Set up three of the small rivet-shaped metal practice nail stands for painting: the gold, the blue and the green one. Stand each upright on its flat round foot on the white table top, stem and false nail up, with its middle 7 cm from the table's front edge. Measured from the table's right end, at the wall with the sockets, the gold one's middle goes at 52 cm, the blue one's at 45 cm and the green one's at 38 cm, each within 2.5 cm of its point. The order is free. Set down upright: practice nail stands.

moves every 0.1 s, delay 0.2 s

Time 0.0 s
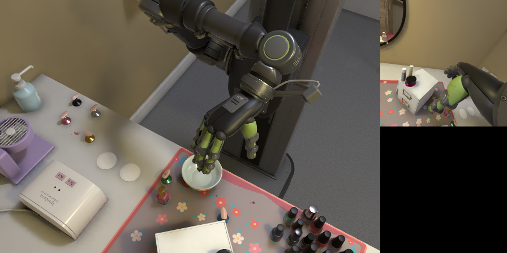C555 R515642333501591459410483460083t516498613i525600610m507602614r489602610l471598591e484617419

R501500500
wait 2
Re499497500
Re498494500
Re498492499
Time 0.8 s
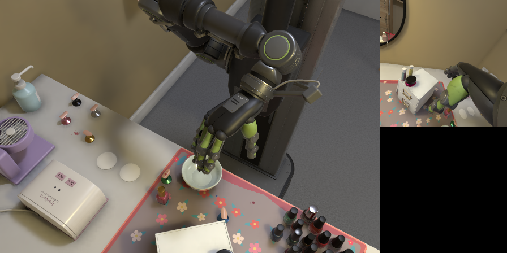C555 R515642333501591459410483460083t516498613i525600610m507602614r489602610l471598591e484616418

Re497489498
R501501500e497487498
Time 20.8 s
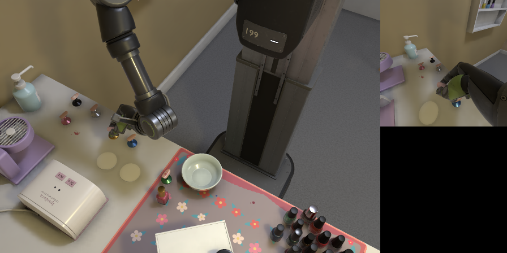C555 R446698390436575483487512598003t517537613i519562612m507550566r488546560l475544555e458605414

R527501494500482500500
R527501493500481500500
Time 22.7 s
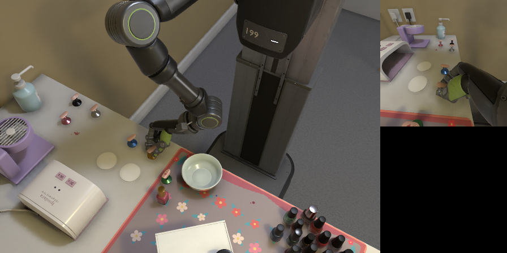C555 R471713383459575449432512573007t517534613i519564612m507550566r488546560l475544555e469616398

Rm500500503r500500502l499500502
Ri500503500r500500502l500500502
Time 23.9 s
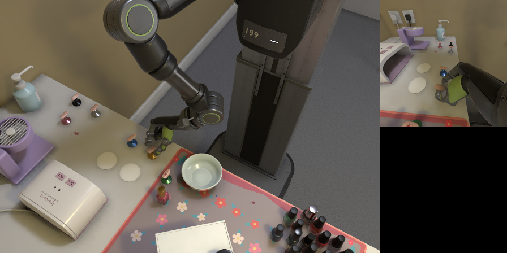C555 R472709384459575449432512572017t516527613i518572613m507550571r488546563l474544558e468613398

R524488472505492497500
R524490470505492497500
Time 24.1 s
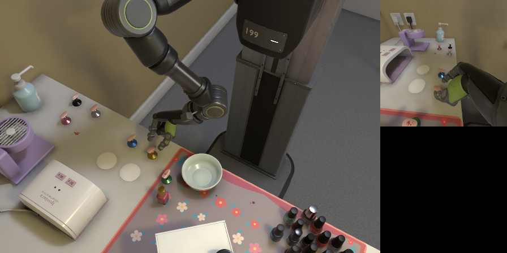C555 R475705384461577449431512571017t516527613i518572613m507550571r488546563l474544558e468610398

R520492475504494497500
R515494481502496497500
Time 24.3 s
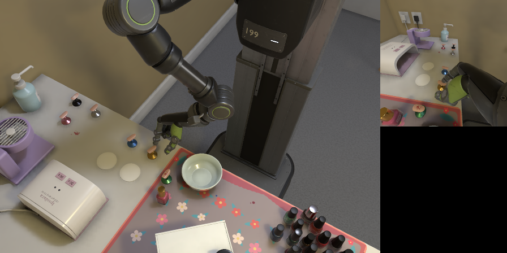C555 R479702380465579449428511568017t516527613i518572613m507550571r488546563l474544558e470608396

R508497490
R503499496500499500500
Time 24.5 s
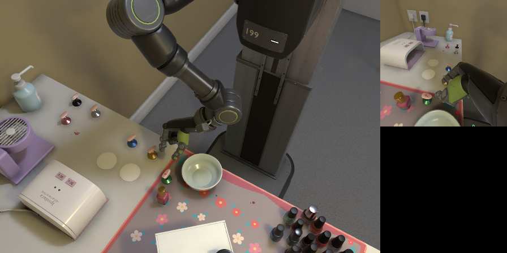C555 R484700373470582451424510564017t517527613i518572613m507550571r488546563l474544558e472607394

hold
hold
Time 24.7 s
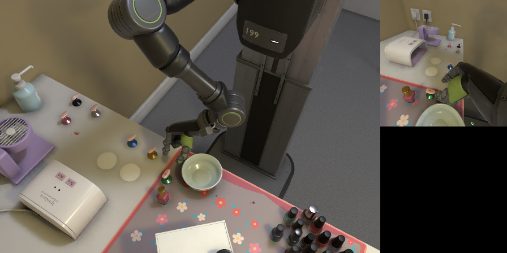C555 R486700370472582451423511563017t517527613i518572613m507550571r488546563l474544558e472606394

R497507496
R494514491
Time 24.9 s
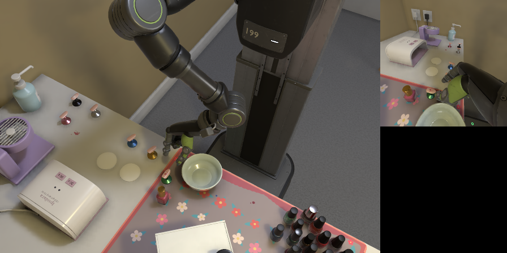C555 R486700370472582451423511563017t517527613i518572613m507550571r488546563l474544558e473606394

R493518488
R494518489
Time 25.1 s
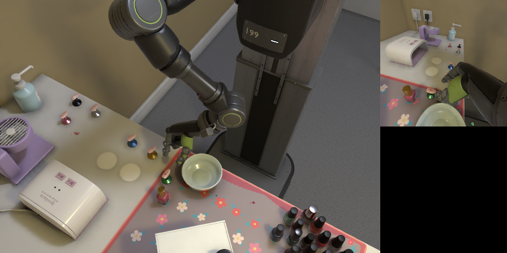C555 R486701369472582451423511563017t517527613i518572613m507550571r488546563l474544558e473607393

R495517490
R496514492
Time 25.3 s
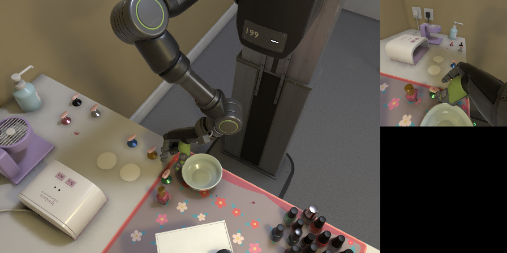C555 R484705367472582451423511563017t516527613i518572613m507550571r488546563l474544558e473609393

R497510494
R499506496
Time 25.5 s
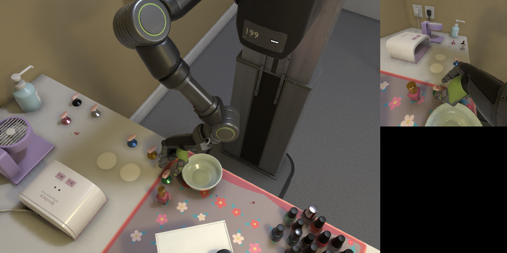C555 R483708365472582451423511563017t516527613i518572613m507550571r488546563l474544558e474612392

R500503498
hold
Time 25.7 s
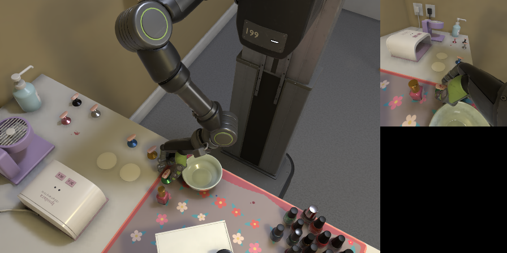C555 R482711364472582451423511563017t517527613i518572613m507550571r488546563l474544558e475613392

hold
Rt499502500i500497500
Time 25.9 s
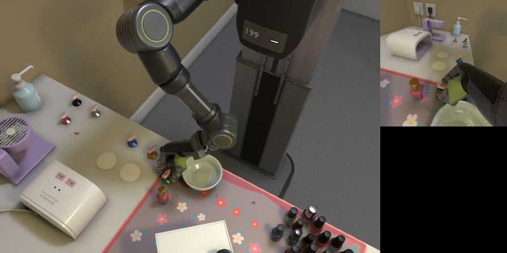C555 R482712363472582451423511563017t517527613i518572613m507550571r488546563l474544558e475614391

Rt500508500i501491499
Rt500511500i501493499
Rt500510500
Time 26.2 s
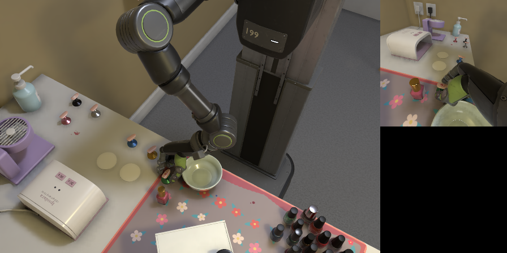C555 R482712363472582451423511563017t516527613i518572613m507550571r488546563l474544558e475614391

Rt500504500i500498500
Rt500504500i500501500
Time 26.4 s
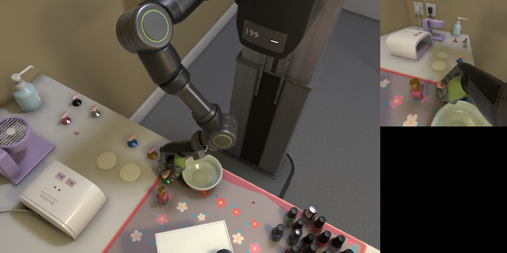C555 R482712363472582451423511563010t516531613i519566613m507550571r488546563l474544558e475614391

Rt501503499i500501500m500500499
Rt501504498m500500498r500500498l500500498
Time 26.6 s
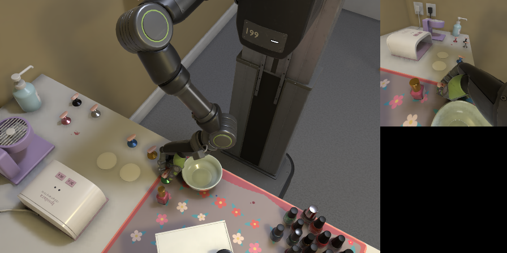C555 R482712363472582451423511563004t516537613i519564612m507550571r488546563l474544558e475614391

Rt500503499i500499500m500500497
R501496500r500500498l500500498
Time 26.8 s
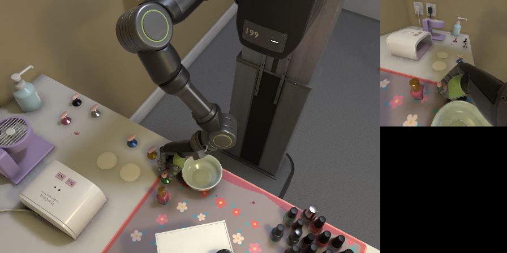C555 R482712363472582451423511563003t516538613i519565612m507550571r488546563l474544558e475614391

R501491500m500500498r500500498l500500498
R500485500m500500498
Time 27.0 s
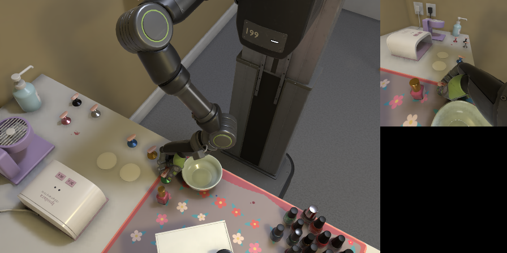C555 R482712363472582451423511563002t517539613i519566613m507550569r488546562l474544556e475614391

R500481500i500497500
R501479500r500500499
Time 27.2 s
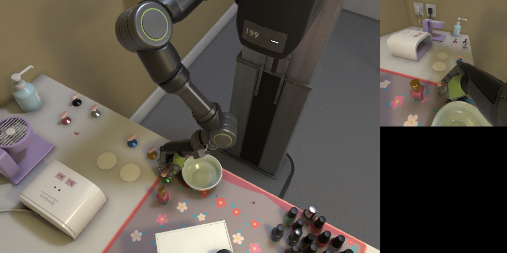C555 R482710363472582451423511563002t516539613i519566613m507550568r488546561l474544555e475613392

R501481500t501503499i501496499
R501488500t501505499i501496499
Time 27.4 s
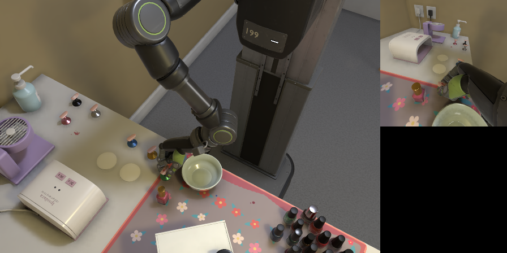C555 R482706363472582451423511563002t516539613i519566613m507550566r488546560l474544555e474610392

hold
R501499500t501507499i500499500
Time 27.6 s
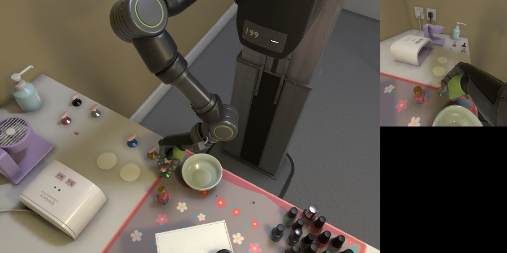C555 R482702363472582451423511563002t516538613i519564612m507550566r488546559l474544555e473607393

hold
Rt501506498i499501500
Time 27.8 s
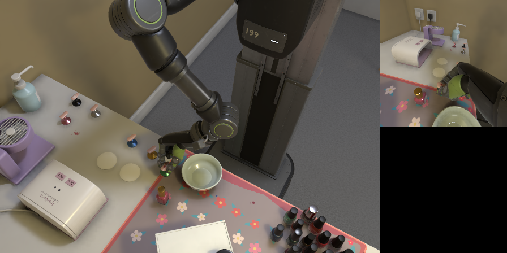C555 R482701363472582451423511563002t516537614i520562612m507550566r488546559l474544554e473606394

R497497504i500499500r500500501
R491493510500501500500i500498500
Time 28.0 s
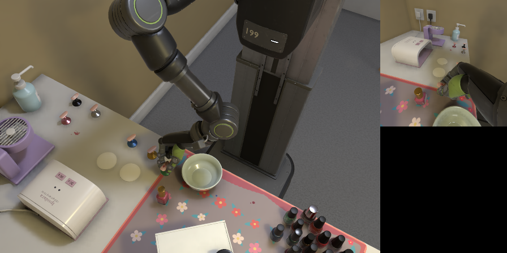C555 R482701363472582451423511563002t516539614i519564612m507550566r488546559l474544554e473606393

R482492518500502500500i500497500
R473493526500504500500r500500499
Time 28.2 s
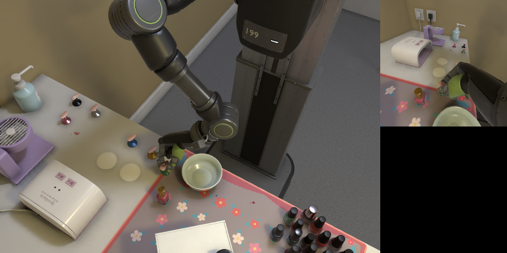C555 R482701363472582451423511563002t516539614i519564613m507550566r488546559l474544554e472606394

R467495531500505500500t501504499e478491528
R464497534500506500500
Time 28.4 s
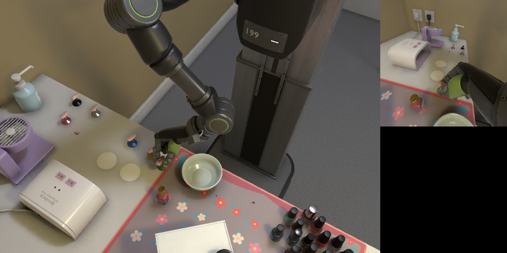C555 R478699367471582451424511564001t516540613i519565613m507550566r488546560l474544554e470603397

R463499536500507500500
R463499537500507501500
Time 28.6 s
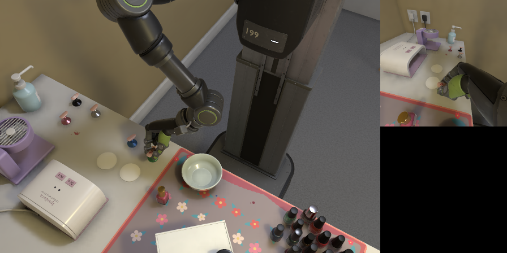C555 R473698371470582452425511566002t516539613i519564612m507550566r488546560l474544554e465601402

R464500536500506501500
R465502534500506500500
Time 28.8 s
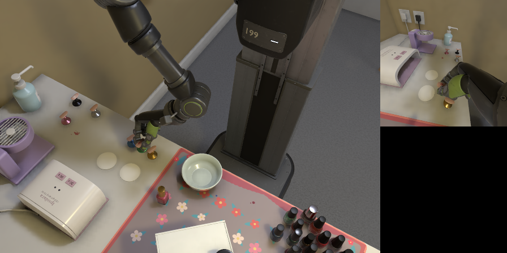C555 R465698378468582453428512569002t516538613i519563612m507550566r488546559l474544554e461599410

R468505531501506500500
R472509527501505501500
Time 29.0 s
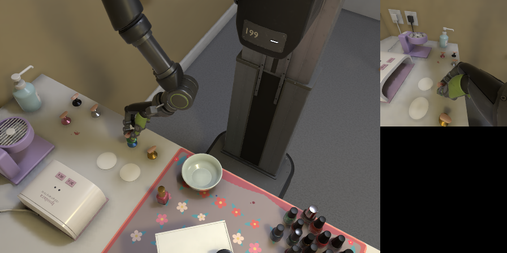C555 R455698388466582455432512573002t516538614i519563612m507550566r488546559l474544554e458597416

R479515520500504501500
R487521513500503500500
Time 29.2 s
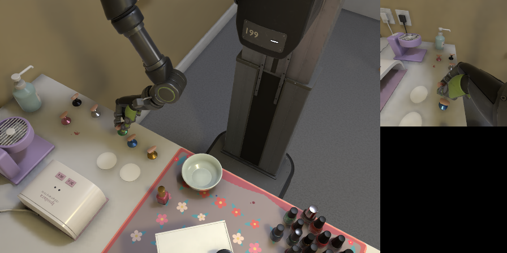C555 R448700395464583456435512575002t516538614i519563612m507550566r488546559l474544554e456596423

R493522507500502500500
R498519502
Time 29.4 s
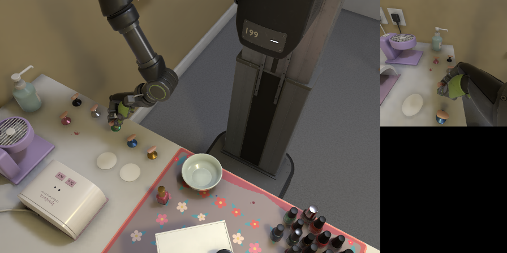C555 R443703399463582457437511577002t516538614i519563612m507550566r488546559l474544554e455597425

R501515500
R501511500
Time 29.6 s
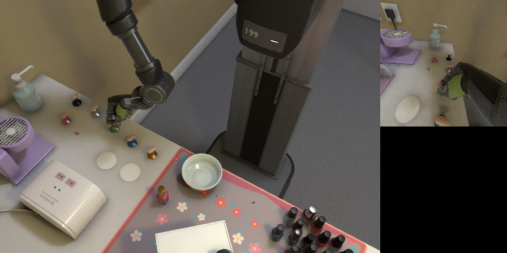C555 R441708401462582458439511578002t516538614i519563612m507550566r488546559l474544554e454601424

R501506500t501503499i500499500
Rt500501500i500501500
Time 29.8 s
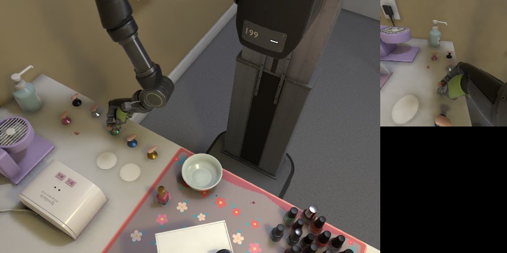C555 R441711401462582458439511578002t516538614i519563612m507550566r488546559l474544554e454604423

R501500500t500499500
Rt500498500i500502500
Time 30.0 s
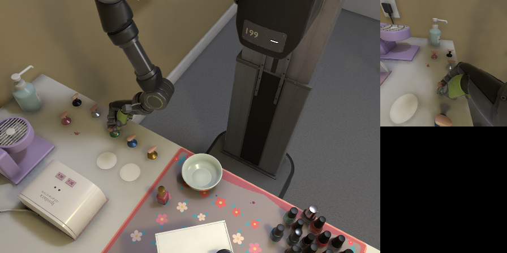C555 R441713401462582458439511578002t516538614i519563612m507550566r488546559l474544554e454605422

Rt500498500i499503501
Rt500498500i499505501
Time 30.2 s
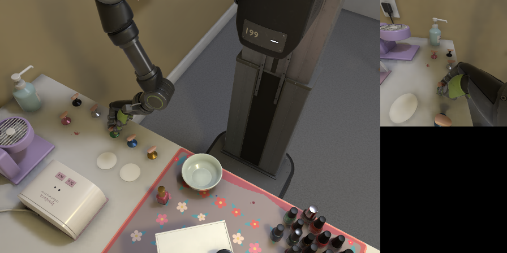C555 R441713401462582458439511578003t516537614i519563612m507550566r488546559l474544554e454605422

Rt500492500i498510501m500500502r500500502l500500501
Rt501491500m500500503
